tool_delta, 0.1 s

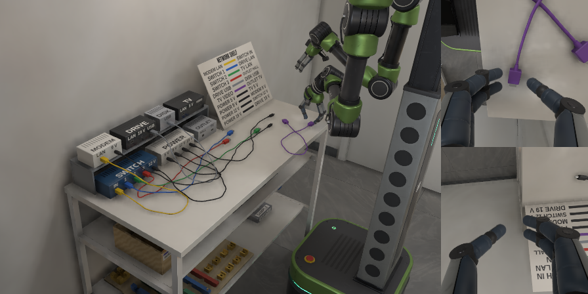R 409 794 2080, -36 90 26, -58 0 -82, 25, tips 0 -21 146, 12 20 146, -12 21 147. L 435 944 1848, 5 100 7, -81 0 58, 36, tips 0 27 145, 12 -26 146, -12 -26 147. Base. Camera 1764, 2 51 86, 100 -3 0

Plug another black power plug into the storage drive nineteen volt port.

R500500500500500500501t500500500i500500500m500500500 L498499478500500500501t500500500i500499500m500500500 B500500500
